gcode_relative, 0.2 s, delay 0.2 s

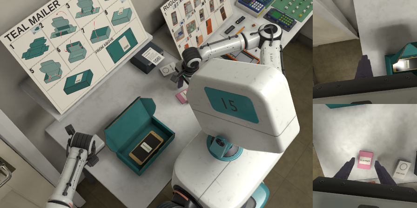R 385 -254 861, 0 0 -100, 97 -23 0, 74. L 428 260 933, 14 0 -99, 1 -100 0, 0. Base. Camera -13 371 2100, 32 -35 -88, -74 -68 0

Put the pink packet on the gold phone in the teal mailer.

T1 G91 G1 X0.4 Y-2.3 Z-12.4 A-0.4 B0.3 C0.0 S73.6
